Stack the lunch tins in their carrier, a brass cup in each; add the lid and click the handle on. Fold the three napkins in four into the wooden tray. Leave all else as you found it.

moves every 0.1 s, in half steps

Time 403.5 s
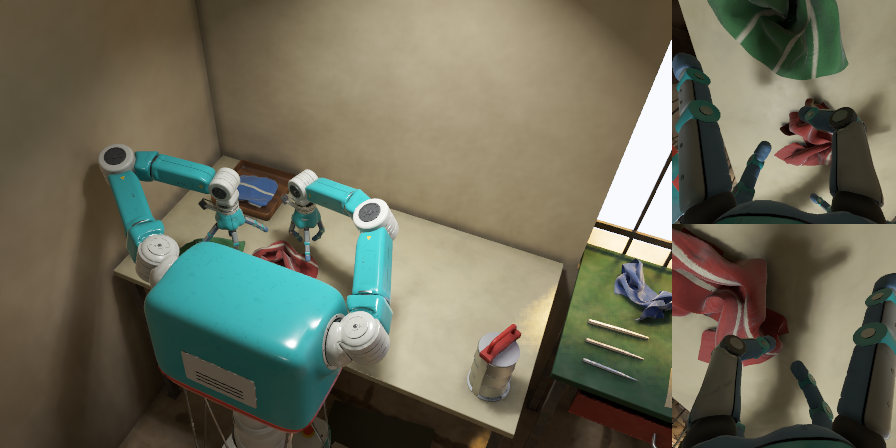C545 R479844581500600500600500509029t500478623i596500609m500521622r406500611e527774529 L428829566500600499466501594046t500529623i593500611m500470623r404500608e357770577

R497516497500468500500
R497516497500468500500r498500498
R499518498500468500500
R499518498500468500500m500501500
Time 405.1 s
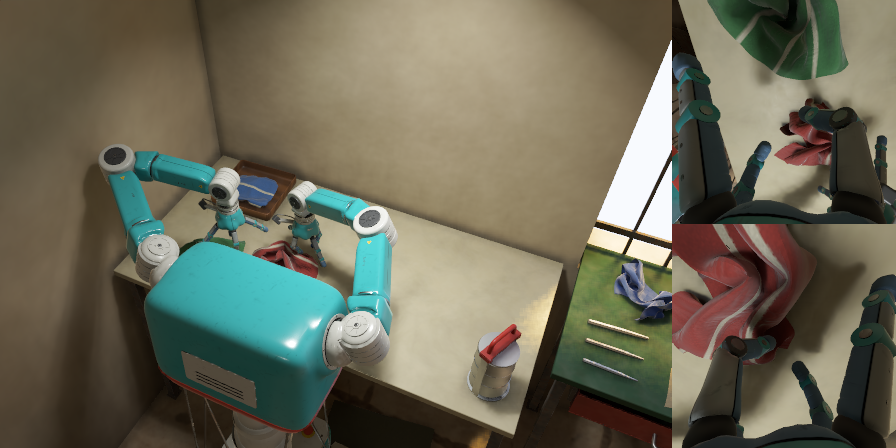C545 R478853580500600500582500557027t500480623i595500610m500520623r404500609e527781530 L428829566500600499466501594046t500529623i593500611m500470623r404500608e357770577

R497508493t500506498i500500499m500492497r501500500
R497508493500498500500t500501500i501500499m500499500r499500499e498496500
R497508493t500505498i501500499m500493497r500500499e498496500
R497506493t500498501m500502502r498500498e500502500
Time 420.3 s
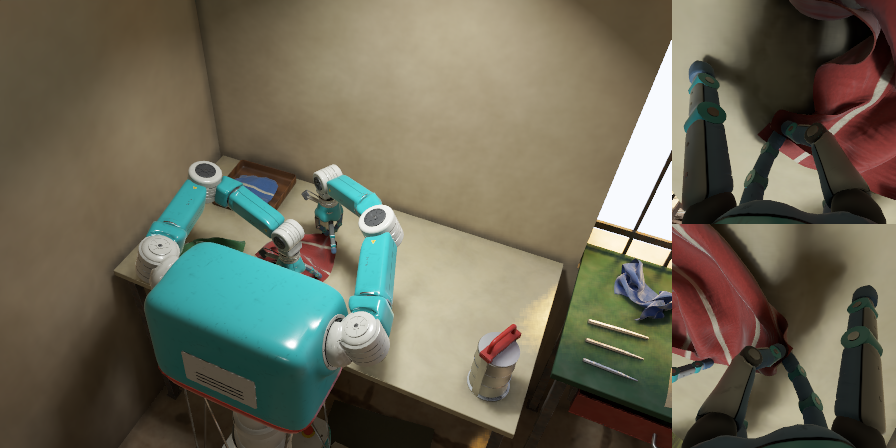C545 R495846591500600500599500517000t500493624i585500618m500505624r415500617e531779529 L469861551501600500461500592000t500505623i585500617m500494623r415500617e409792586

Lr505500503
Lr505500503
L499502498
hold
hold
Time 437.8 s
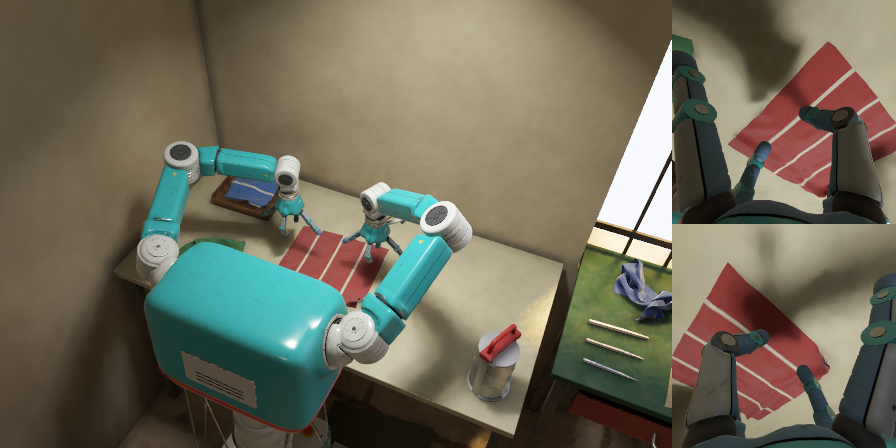C545 R529838562500600500460500408046t500470623i596500608m500530623r407500612e565755506 L467838589500600500541500591046t500530623i595500609m500470623r407500611e396776587

R492522492500498500500 L497522485
R492524492 L497522485
R494524492 L495524485
R493524494500498500500 L496524483500498500500
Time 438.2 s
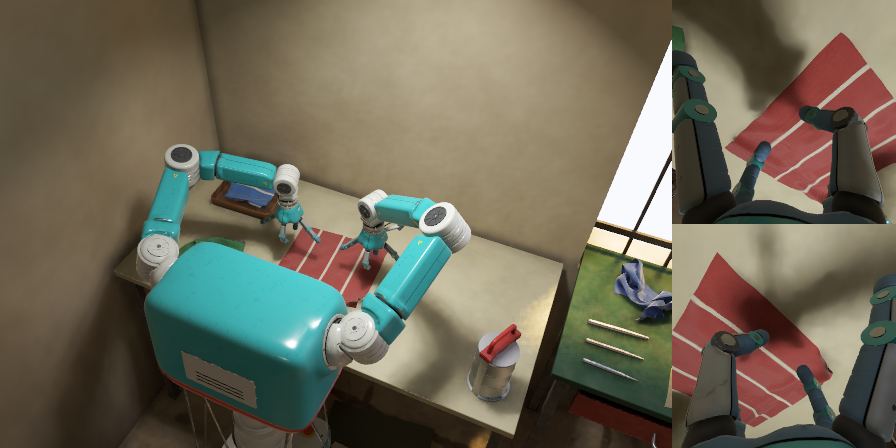C545 R527844561500600500461500408046t500470623i596500608m500530623r407500612e565757508 L467844586500600500540500592046t500530623i595500609m500470623r407500611e395778587

R493524494e491506510 L496524483
R494524492e492504508 L495524485
R492522492500498500500e496510507 L495524485500498500500
R494524492 L497524485
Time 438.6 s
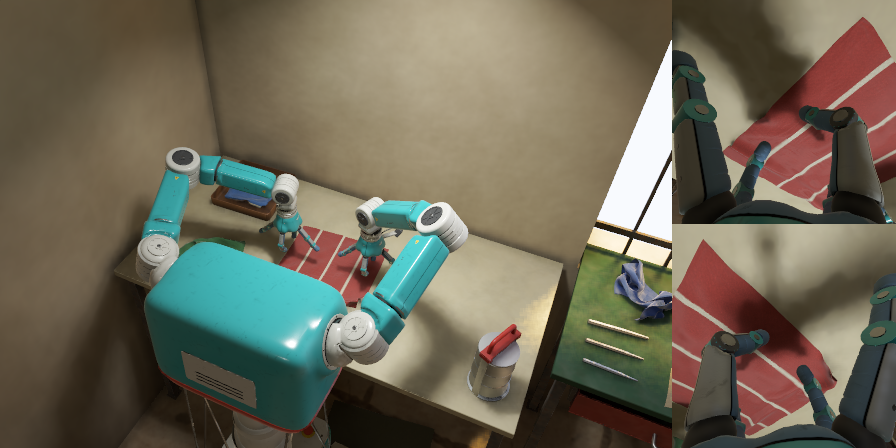C545 R526849560500600500462500407046t500470623i596500608m500530623r407500612e564759510 L466850583500600500538500592046t500530623i595500609m500470623r407500611e395781588

R495524495 L497524487
R495526495 L496526489
R497526495 L497526493
R499524498 L499524496
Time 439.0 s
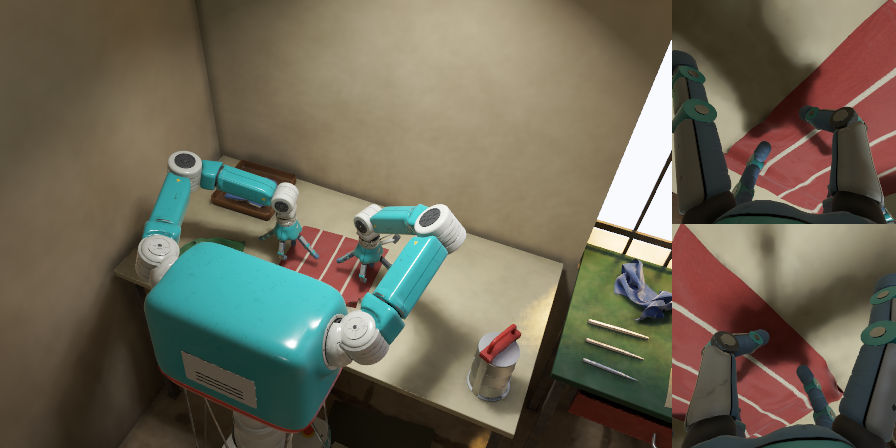C545 R525856559500600500462500407046t500470623i596500608m500530623r407500612e563762511 L465856581500600500538500592046t500530623i595500609m500470623r407500611e396785588

R500520498 L499520498
R500514500 L500514500
R498508500 L500508500
R499504498
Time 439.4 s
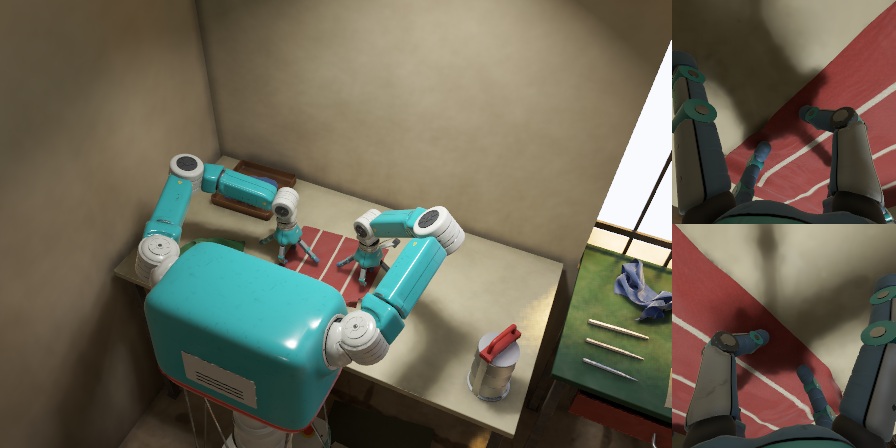C545 R525859559500600500462500407046t500470623i596500608m500530623r407500612e563765513 L465860581500600500538500593046t500530623i595500609m500470623r407500611e396787588

R500500498 L499500498
hold
hold
hold
R499500498 L500500498
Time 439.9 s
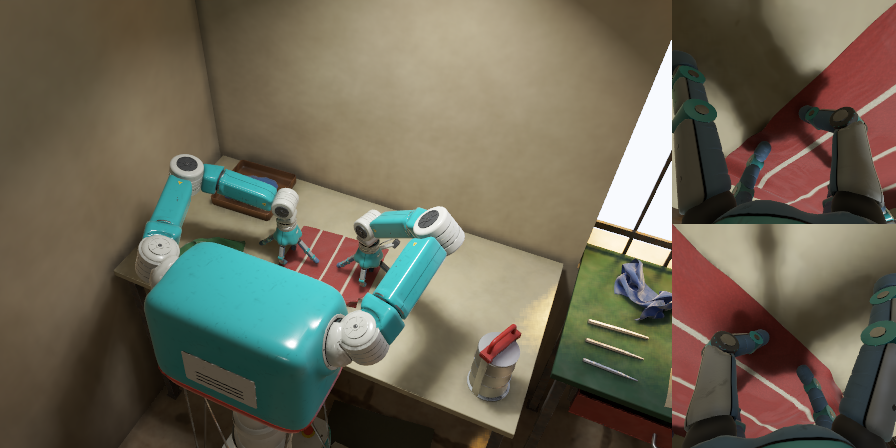C545 R525860559500600500462500407046t500470623i596500608m500530623r407500612e563765513 L465860581500600500538500592046t500530623i595500609m500470623r407500611e396787588

R499502498 L500502498
R500504498 L498504500
R500504500 L498504500
R498504500 L500504500
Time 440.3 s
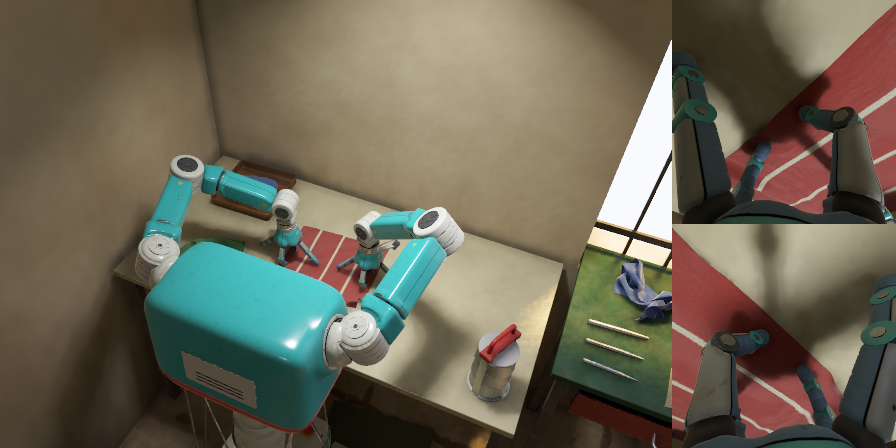C545 R525861559500600500462500407045t500471623i596500608m500529623r407500612e563766513 L465861581500600500538500592046t500530623i595500609m500470623r407500611e396788588

R498504500
L499504498
R500504498 Lt500496499i500500499m500506499r498500498
Lt500492498i498500502m500511497r501500500
Rt500499500 Lt500490497i495500504m500514496r503500502
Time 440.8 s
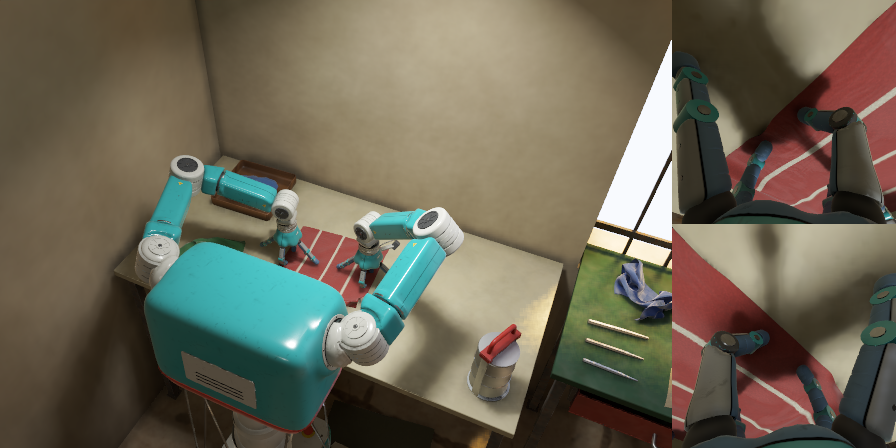C545 R525861559500600500462500407045t500471623i596500608m500529623r407500612e563766513 L465861581500600500538500592038t500526622i594500611m500474621r408500612e396788588

Rm500501501 Li494500505m500509498r504500503
Lt500498500i494500504m500503500r503500502
L500500500t500501502i496500503m500498502
Rt500499501 Lm500497502r498500498
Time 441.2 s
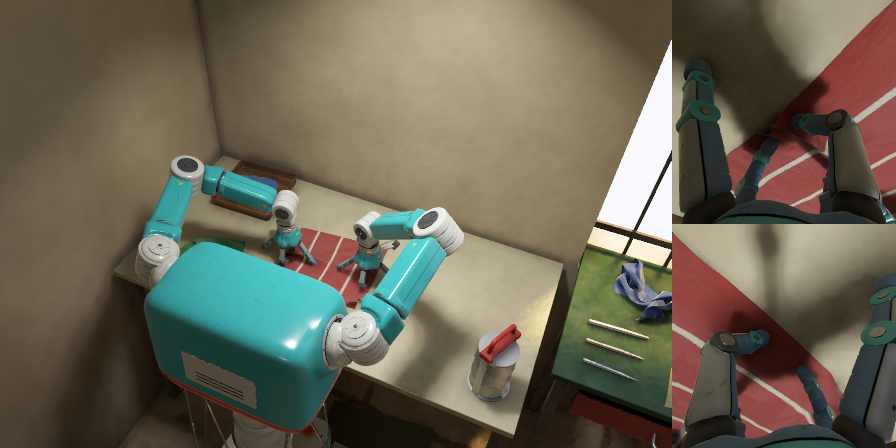C545 R525861559500600500462500407045t500470623i596500608m500529623r407500612e563766513 L465862581500600500538500592024t500520620i587500616m500482620r416500618e396788588

Lt500502502m500497502r495500496
Li502500498r493500495
Rt500502501m500499501 Li504500497m500498501r492500494
Rt500505500m500496500 Lt500495499i503500497m500507497
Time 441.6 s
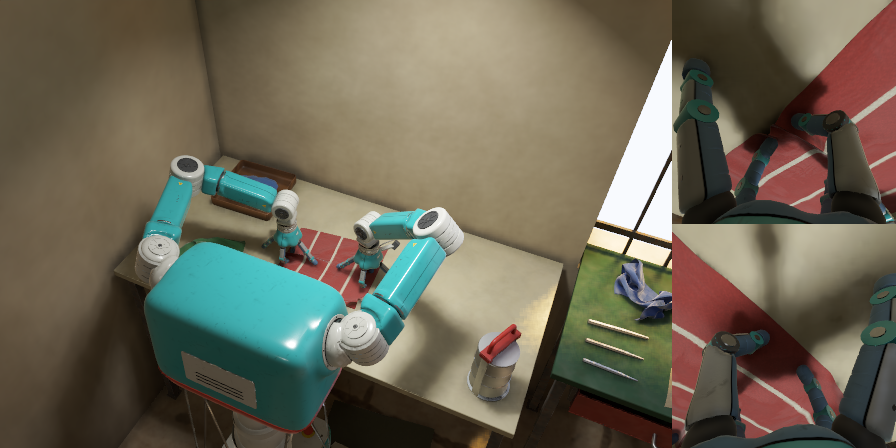C545 R525861559500600500462500407044t500471623i596500608m500529623r407500612e563766513 L465862581500600500538500592025t500519621i589500614m500481621r412500616e396788588

Rt500505500 Lt500488495i499500501m500518491r497500497
R500504498t500506500m500495500 Lt500483491i496500503m500525485r499500500
Rt500505500m500496500 L499502498t500486492i494500504m500520488r501500501
Rt500505500m500496500 L500500500t500491496i496500503m500512494r502500501
